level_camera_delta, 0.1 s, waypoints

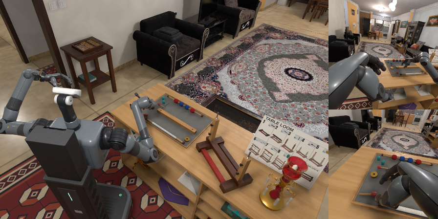R -114 1084 1246, -37 87 32, 75 7 66, 16, tips 17 24 124, 25 69 125, 6 44 75, -13 40 66. L -649 863 1197, 67 66 -33, -57 18 -80, 55, tips 17 -11 124, 27 -83 125, 6 -83 125, -16 -83 121. Base. Camera 1223, 1 66 75, 100 -2 0

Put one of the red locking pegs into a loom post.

R500540510499499500501t500500500i501500500m500500499r500500500 L500500500500500500501t500500500i500500500m500499500r500498500 B500500500
